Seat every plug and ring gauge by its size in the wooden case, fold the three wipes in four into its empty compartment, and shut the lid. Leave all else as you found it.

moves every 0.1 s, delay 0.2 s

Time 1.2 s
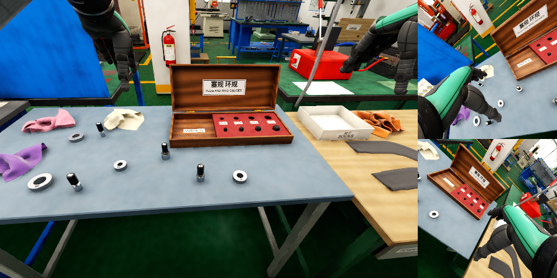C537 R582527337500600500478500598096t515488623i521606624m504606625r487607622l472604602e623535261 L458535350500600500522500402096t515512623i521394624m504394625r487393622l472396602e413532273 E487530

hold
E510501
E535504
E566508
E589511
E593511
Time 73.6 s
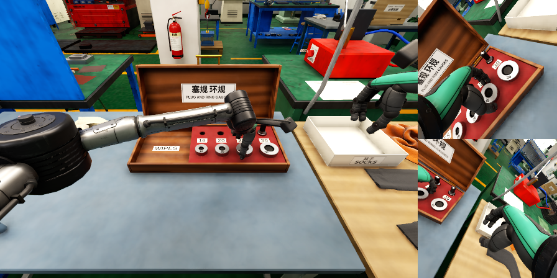C541 R591560331500600500505500600032t515523624i524570625m506570625r490540566l479540559e629532234 L531599349500600500465500406055t515489625i524419626m506419626r490460561l478460556e442546294 E500533

Lr500500502l500500502
Lr500500502
hold
L500498500m500501500
L500494500t501494499i500503499m500504499r500500499l501500500
L500487499t500498500i500502500m500503500r500500499
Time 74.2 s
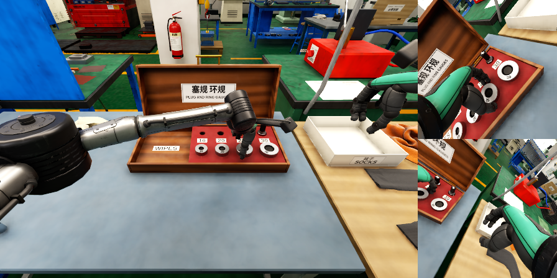C541 R591560331500600500505500600032t515523624i524570625m506570625r490540566l479540559e629532234 L531598349500600500465500406055t515488625i524419626m506419626r490460566l478461559e442546294 E500533

L500480499t500497500m500502500
L499475500t501488499i500506500m500506499r500500498l500500499
L497473499t501480497i499510499m500510498r500500497l500500497e498485502
L491476495500499501500t500501500i500501500m500499500r500500501l500500501
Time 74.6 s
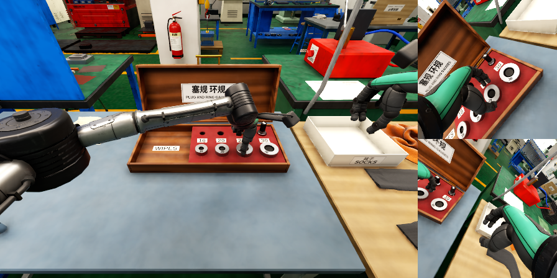C541 R591560331500600500505500600032t515523624i524570625m506570625r490540566l479540559e629532234 L531593349500600500465500406049t515485625i524421626m506422626r490460565l479461559e442544294 E500533

L481480491500498500500t499509501
L471486487500497500500l500500502
L463490483500497500500
L460491481500496500500i500499500
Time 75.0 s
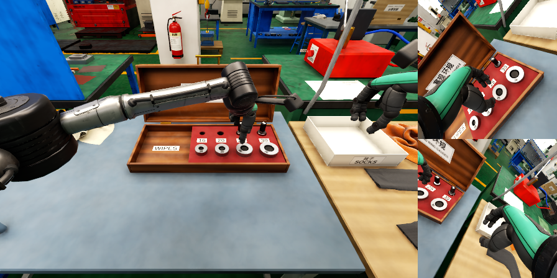C541 R591560331500600500505500600032t515523624i524570625m506570625r490540566l479540559e629532234 L526583347500600500466500406040t515479624i523425625m506424625r490460565l479461559e437539294 E500533

L459492481500496501500e461495488
L460492481499496501500e462494486
L460492481499496500500e462495483
L459492482500496500500
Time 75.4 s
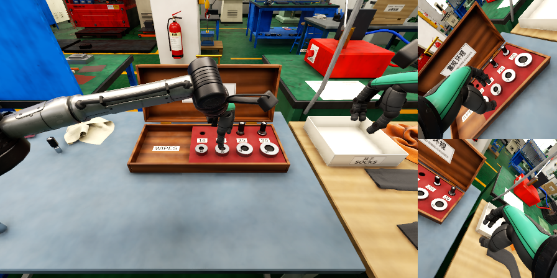C541 R591560331500600500505500600032t515523624i524570625m506570625r490540566l479540559e629532234 L510579340500600501472501404046t515483625i524423625m506423625r490460566l478461560e421538290 E500533

L458493482500496501500
L458496482499497501500
L458498484499497500500
L457499485499497500500
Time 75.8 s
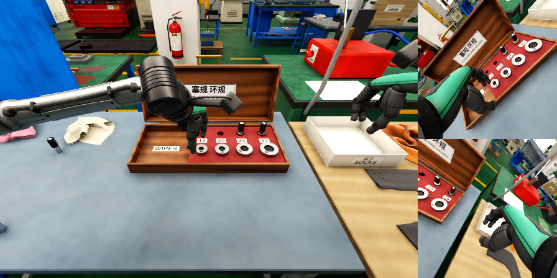C541 R591560331500600500505500600032t515523624i524570625m506570625r490540566l479540559e629532234 L492576332500600502478501403046t515483625i523423625m506423625r490460566l478461560e404536282 E500533

L457500485499498501500
L457500485499498501500e470496463
L457500486500497500500e471495459
L457499486500497500500
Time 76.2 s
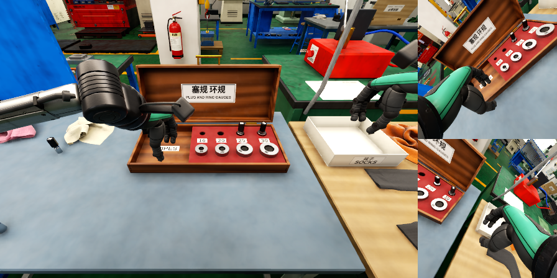C541 R591560331500600500505500600032t515523624i524570625m506570625r490540566l479540559e629532234 L474575325500600501481501402046t515483625i523423625m506423625r490460566l478461560e390537268 E500533

L457500485499498500500
L457500485499498500500
L457500485500497501500
L457499485500497501500
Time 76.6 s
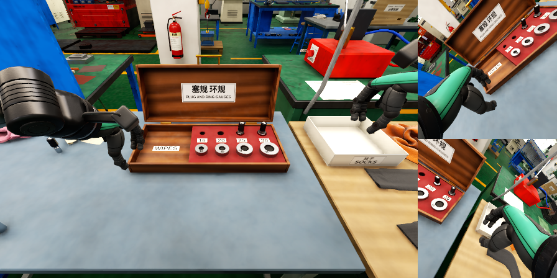C541 R591560331500600500505500600032t515523624i524570625m506570625r490540566l479540559e629532234 L455575319500600501485501401046t515483625i523423625m506423625r490460566l478461560e378535249 E500533

L457499485499498500500
L457499486499498500500
L458500486500497500500
L458500486500497500500
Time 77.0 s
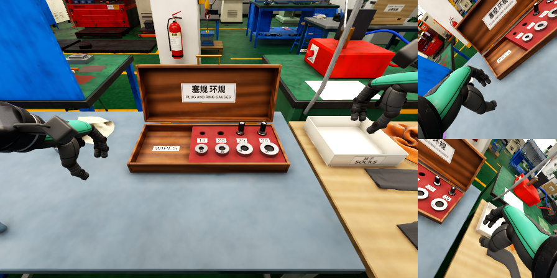C541 R591560331500600500505500600032t515523624i524570625m506570625r490540566l479540559e629532234 L436575313500600501489501401046t515483625i523423625m506423625r490460566l478461560e373533227 E500533

L457500485e506499458
L457500485499498500500e508500463
L457499485500497500500e510500467
L457500486500497500500e510500469
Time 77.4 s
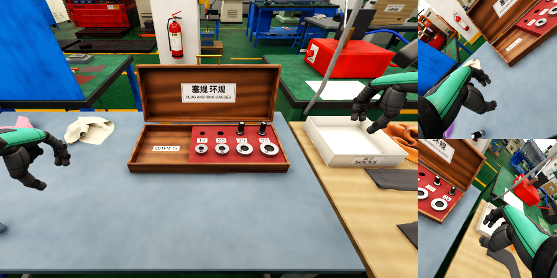C541 R591560331500600500505500600032t515523624i524570625m506570625r490540566l479540559e629532234 L417575307500600501492501400046t515483625i523423625m506423625r490460566l478461560e374531207 E500533

L458500486500497500500e510500473
L460503486e509500478
L463506486e509500481
L467509488500499500500e507502485
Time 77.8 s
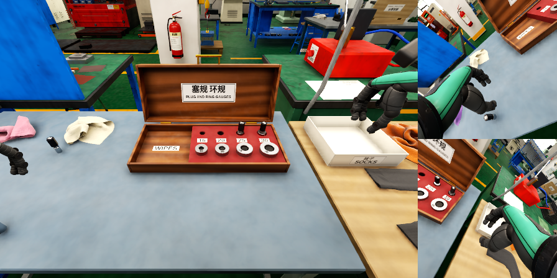C541 R591560331500600500505500600032t515523624i524570625m506570625r490540566l479540559e629532234 L399575300500600501497501400046t515483625i523423625m506423625r490460566l478461560e378531193 E500533

L471512489
L477510491
L485508494
L492504497
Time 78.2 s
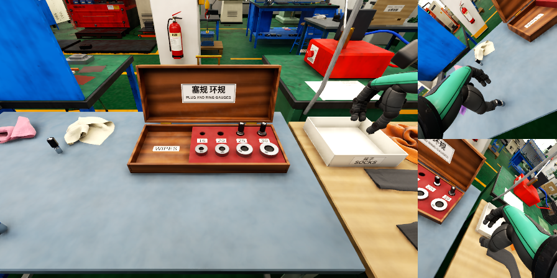C541 R591560331500600500505500600032t515523624i524570625m506570625r490540566l479540559e629532234 L384579295500600501498501400046t515483625i523423625m506423625r490460566l478461560e382532186 E500533

L497502499
hold
hold
hold
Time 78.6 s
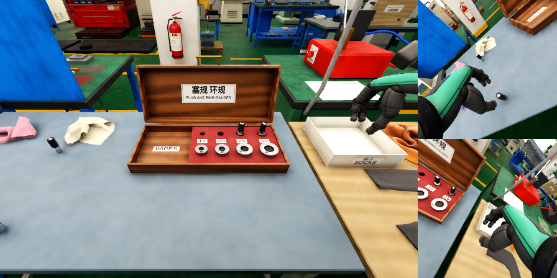C541 R591561331500600500505500600032t515523624i524570625m506570625r490540566l479540559e629532234 L379582293500600501498501400046t515483625i523423625m506423625r490460566l478461560e382532185 E500533

L500502500t500494500i500505500m500505500
L500505500
L500511499i500505500m500505500
L501516499t501494499m500502499
L501519499t500499500m500501500
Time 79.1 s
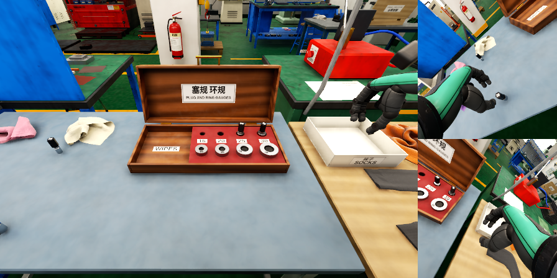C541 R591561331500600500505500600032t515523624i524570625m506570625r490540566l479540559e629532234 L379583294500600501498501400037t515479625i523427625m506427625r490460566l478461560e382532185 E500533

L500519499499501500500t500501500
L500518500
L500516500
L500514500
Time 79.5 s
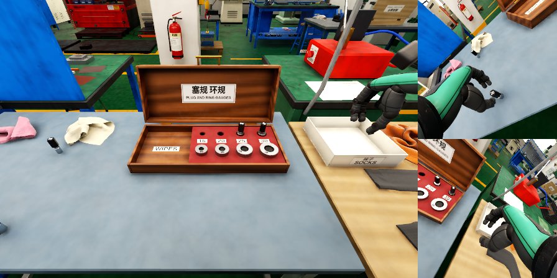C541 R591561331500600500505500600032t515523624i524570625m506570625r490540566l479540559e629532234 L379592293500600500497500400033t515477624i523429625m506429625r490460566l478461560e382532185 E500533

L500512500
L500509500
L500506500
Le500503500
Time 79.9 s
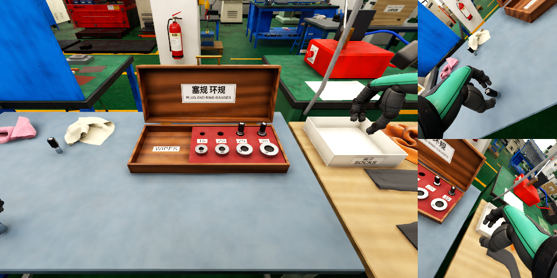C541 R591561331500600500505500600032t515523624i524570625m506570625r490540566l479540559e629532234 L380598293500600500497500400034t515478624i523429625m506429625r490460566l478461560e381531187 E500533

hold
hold
hold
Lt500497500i500503500m500503500
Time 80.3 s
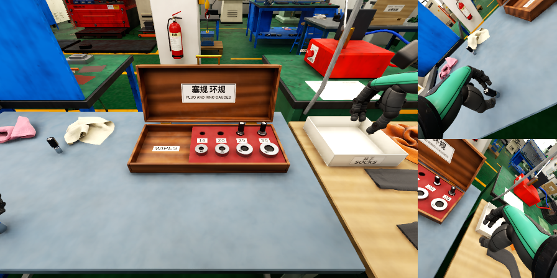C541 R591560331500600500505500600032t515523624i524570625m506570625r490540566l479540559e629532234 L379598293500600500497500400034t515478624i523429625m506429625r490460566l478461560e381532187 E500533

Lt500495500i500505500m500505500
Li500505500m500505500
Lt500496500i500505500m500505500
Lt500496500i500505500m500505500
Lt500496500i500506500m500505500
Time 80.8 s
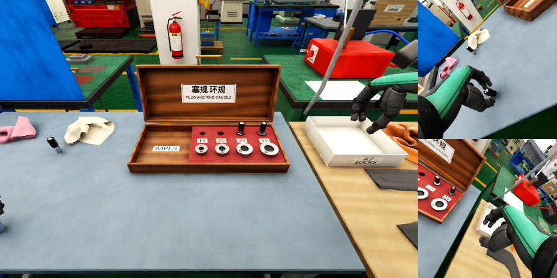C541 R591560331500600500505500600032t515523624i524570625m506570625r490540566l479540559e629532234 L380598293500600500497500400026t515474624i523433626m506433625r490460566l478461560e381532187 E500533

Lt500496500i500506500m500505500
Lt500496500i500506500m500505500
Lt500501500i500501500m500503500
Lt501492497i499504498m500503498r500500499l500500499
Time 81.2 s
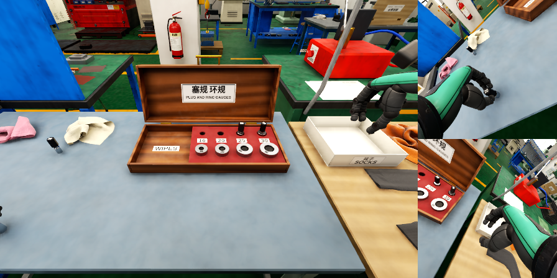C541 R591560331500600500505500600032t515523624i524570625m506570625r490540566l479540559e629532234 L379598293500600500497500400016t515470624i524439626m506439625r490460566l478461560e381532187 E500533

Lt502483495i499507497m500506497r500500497l500500497
Lt502480493i498509496m500507496l501500497
Lt501482494r500500497
Lt501482494i498509497m499509496r500500497l501499498
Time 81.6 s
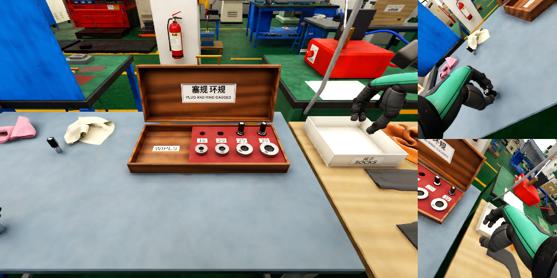C541 R591560331500600500505500600032t515523624i524570625m506570625r490540566l479540559e629532234 L380598293500600500497500400013t515469624i524441625m506441625r490460565l478461558e381532187 E500533

Li498510497l501499498
Lt501482494r500500497l500500498
Lt501481494l500500498
Lt502481493r500499497l500500498
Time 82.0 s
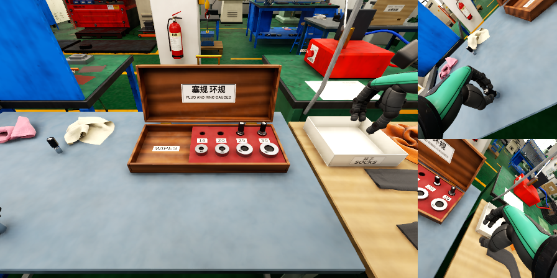C541 R591560331500600500505500600032t515523624i524570625m506570625r490540566l479540559e629532234 L380598293500600500497500400011t515467624i524442625m506441625r490460561l479460555e381532187 E500533

L500497499t502480493i498510496m500510495l500499498
L500492499r500499498l500499498
L501485500
L501480500r499499499l500499499
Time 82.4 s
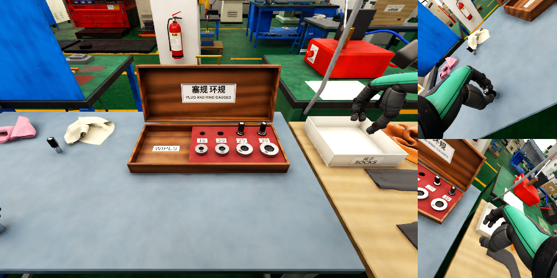C541 R591560331500600500505500600032t515523624i524570625m506570625r490540566l479540559e629532234 L379598293500600500497500400011t515467624i523442625m506440625r490459558l479459553e382532186 E500533

L500476500
L500475500
L503476501t501480493r500499499e501503498
L507479503
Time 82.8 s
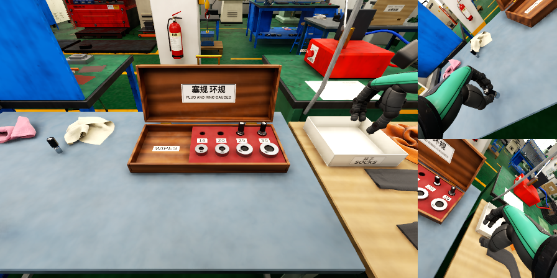C541 R591560331500600500505500600032t515523624i524570625m506570625r490540566l479540559e629532234 L380590293500600500497500400011t515467624i523442625m506441625r490458557l478458551e382531185 E500533

L517484509500501500500
L527490515500502500500
L534495519500502500500
L538497521500502500500
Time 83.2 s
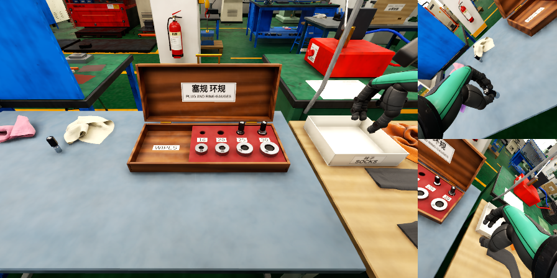C541 R591560331500600500505500600032t515523624i524570625m506570625r490540566l479540559e629532234 L383581295500600500497500400011t515467624i523442625m506441625r490457556l478458551e382531186 E500533

L539497521500502500500
L539498521500503500500
L540497521501503500500
L540497521501502500500
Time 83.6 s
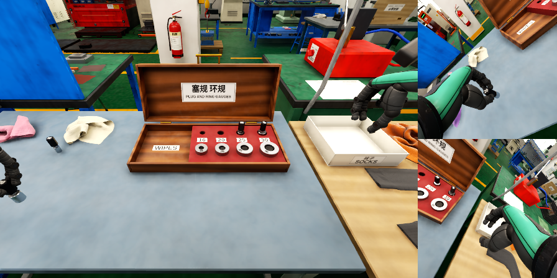C541 R591560331500600500505500600032t515523624i524570625m506570625r490540566l479540559e629532234 L399579303500600499494499400011t515467624i523442625m506441625r490457556l478458551e377530197 E500533

L539497521500502500500
L539498521500503500500
L539498521
L539497521500502500500
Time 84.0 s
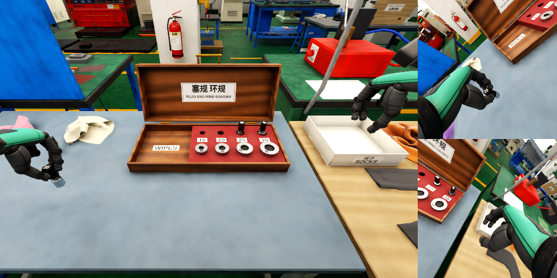C541 R591560331500600500505500600032t515523624i524570625m506570625r490540566l479540559e629532234 L416579312500600500490500401011t515467624i523442625m506441625r490457556l478458551e373531213 E500533

L539497521500503500500
L540497521501503500500e507502545
L540497521501503500500
L539496521
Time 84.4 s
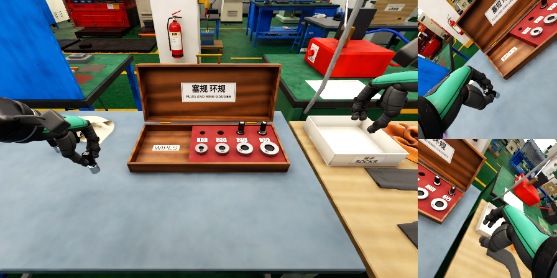C541 R591560331500600500505500600032t515523624i524570625m506570625r490540566l479540559e629532234 L434578321499600499486499401011t515467624i523442625m506441625r490457556l478458551e374534233 E500533

L539499520500502500500
L539498521500503499500
L539497521500503499500
L539496521501502500500
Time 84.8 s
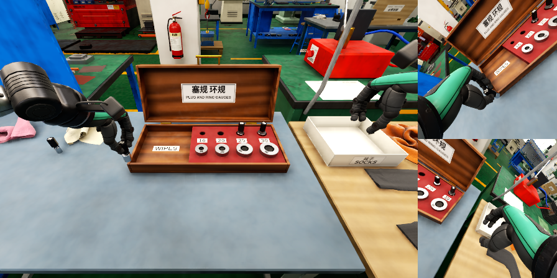C541 R591560331500600500505500600032t515523624i524570625m506570625r490540566l479540559e629532234 L451577331499600500482500402011t515467624i523442625m506441625r490457556l478458551e380536253 E500533

L539497520501502500500e527498535
L540497520501503500500e528497532
L539497521e530498530
L537498521501502500500
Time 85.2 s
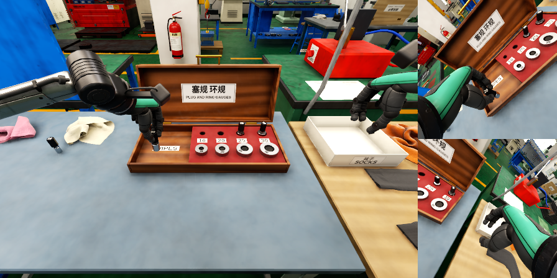C541 R591560331500600500505500600032t515523624i524570625m506570625r490540566l479540559e629532234 L468577340500600500478500402011t515467624i523442625m506441625r490457556l478458551e391536269 E500533

L533500521
L529501521500501499500
L526502520
L525503520
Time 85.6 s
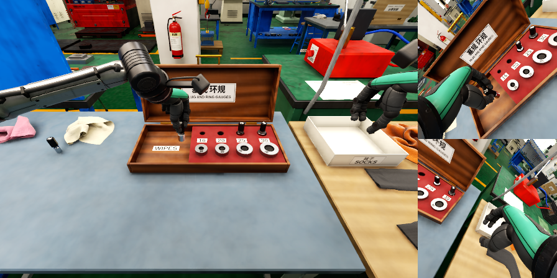C541 R591560331500600500505500600032t515523624i524570625m506570625r490540566l479540559e629532234 L484576349499600500475500403011t515467624i523442625m506441625r490457556l478458551e404536282 E500533

L525503521501500500500
L526503521
L526503521e531497511
L525503521
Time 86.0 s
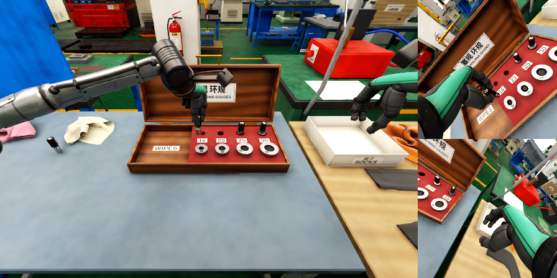C541 R591560331500600500505500600032t515523624i524570625m506570625r490540566l479540559e629532234 L497578360500600500475500403011t515467624i523442625m506441625r490457556l478458551e421537290 E500533

L523503520
L521505518
L517508516
L511511512
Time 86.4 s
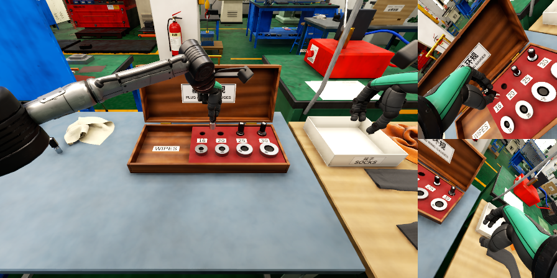C541 R591561331500600500505500600032t515523624i524570625m506570625r490540566l479540559e629532234 L507579368499600500475500403011t515467624i523442625m506441625r490457556l478458551e431536293 E500533

L506510507
L503507504
hold
hold
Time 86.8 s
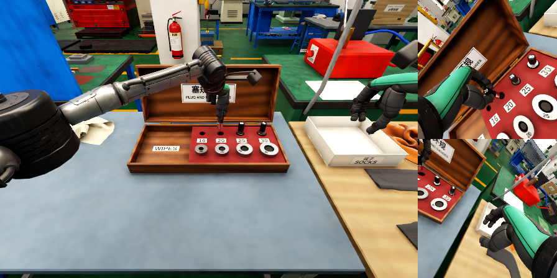C541 R591561331500600500505500600032t515523624i524570625m506570625r490540566l479540559e629532234 L513584373500600500475500403011t515467624i523442625m506441625r490457556l478458551e440538294 E500533

hold
hold
L499503500
L500506500
L500509499
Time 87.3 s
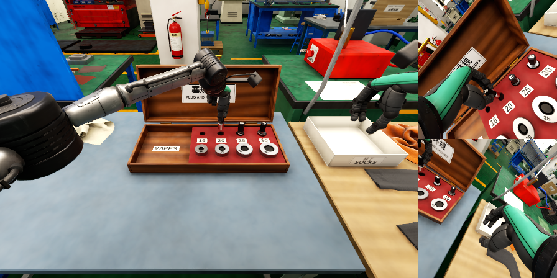C541 R591560331500600500505500600032t515523624i524570625m506570625r490540566l479540559e629532234 L513585373500600500475500403011t515467624i523442625m506441625r490457556l478458551e441539294 E500533

L500510499
L499509500
L500507500
L500506499
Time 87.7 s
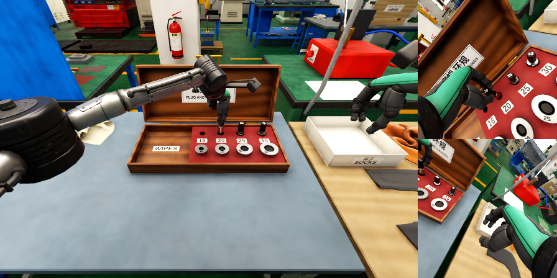C541 R591561331500600500505500600032t515523624i524570625m506570625r490540566l479540559e629532234 L513589373500600500475500403011t515467624i523442625m506441625r490457556l478458551e441541294 E500533

L500505499t500480493r500499500
L499505500
L500505501
L500505500
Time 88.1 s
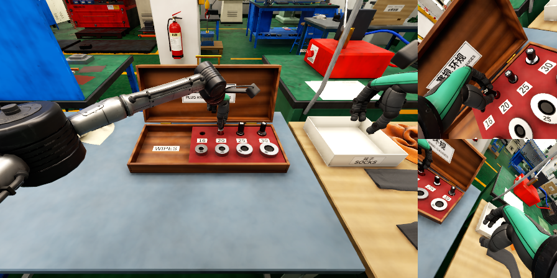C541 R591560331500600500505500600032t515523624i524570625m506570625r490540566l479540559e629532234 L513592373500600500475500403011t515467624i523442625m506441625r490457556l478458551e441542294 E500533

L500505500
L499504500
L499502500
L499501500
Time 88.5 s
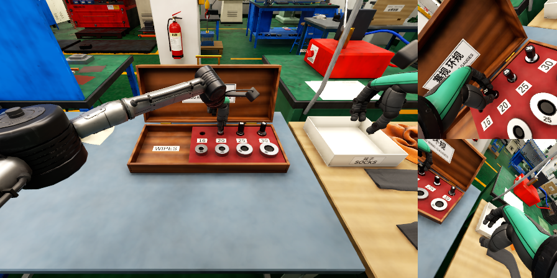C541 R591560331500600500505500600032t515523624i524570625m506570625r490540566l479540559e629532234 L513594373500600500475500403011t515467624i523442625m506440625r490457556l478458551e441543294 E500533

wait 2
Lt500490497i499505499m500505498
Lt501500500i500500501m500501500
Lt500501500i500499500m500499500
Lt500501500i500499499m500498500
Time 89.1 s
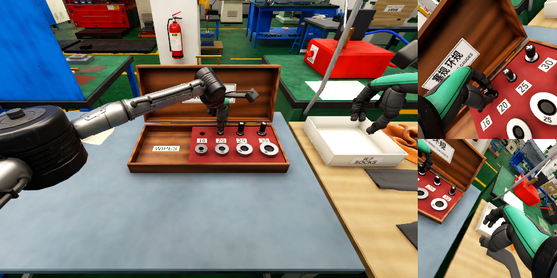C541 R591560331500600500505500600032t515523624i524570625m506570625r490540566l479540559e629532234 L513595373500600500475500403012t515468624i524442626m506440625r490457556l478458551e441544294 E500533

Lt500501500i500498499m500498500
L500501500t500502500i500497500m500497500
Lt500508500i500489500m500492500r500502503l501502502
Lt500508500r500501503l500501502
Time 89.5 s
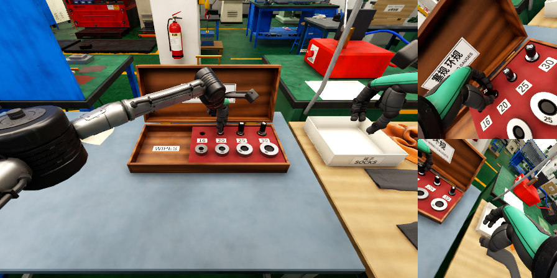C541 R591561331500600500505500600032t515523624i524570625m506570625r490540566l479540559e629532234 L513595373500600500475500403017t515470624i524439625m506438625r490457556l478458551e441544294 E500533

Lt500504500i500494500m500495500r500502506l500502506
Lr500500504l500501504
Lr500500502
Lr500500502l501500502
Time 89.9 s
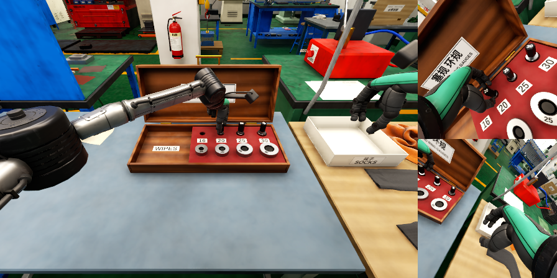C541 R591560331500600500505500600032t515523624i524570625m506570625r490540566l479540559e629532234 L513595373500600500475500403032t515477624i524430625m506430625r490459562l478460556e441544294 E500533

hold
Lr500500502
Lr500500502l500500502
L500497500t500505500i500494500m500494500
L500494500t500506500r500501501
L500489500m500495500r500501501
L500483499e499489501
